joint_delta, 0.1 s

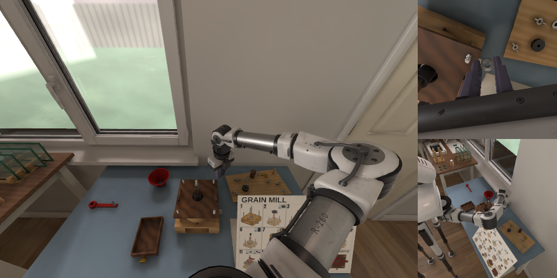R joints 48 109 -102 111 -76 72 14, 706 46 183, 1 -1 -100, 71 -70 1, 20. Torso joints 675. Base. Camera 256 16 721, 79 15 -60, 18 -98 0

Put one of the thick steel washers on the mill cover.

R489482529527487526548480 B500500500
